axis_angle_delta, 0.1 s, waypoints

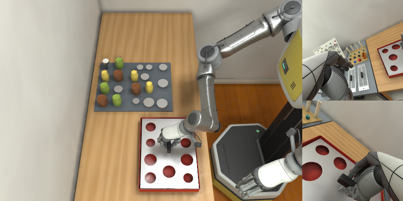R 636 184 95, 0 -3 -100, 100 -5 0, 13, tips 16 36 134, 26 65 135, 7 65 135, -11 47 60. L 384 449 362, 0 0 -100, -95 -30 0, 104, tips 9 10 133, 25 -112 135, 6 -113 135, -11 -113 131. Base. Camera 738 714 1268, -2 -55 -83, -100 4 0

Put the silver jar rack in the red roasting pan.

right position: 0.3 0.3 -0.2; rotation: 0.21 0.81 -0.54 0.3; gripper: 0.0; thumb: 0.0 1.6 -0.5; index: -0.2 -0.8 -0.2; middle: 0.0 -0.7 -0.3; ring: 0.0 0.0 0.0
left position: 0.0 0.0 0.0; rotation: 0.00 -0.03 -1.00 0.8
base: 0.0 0.0 0.0
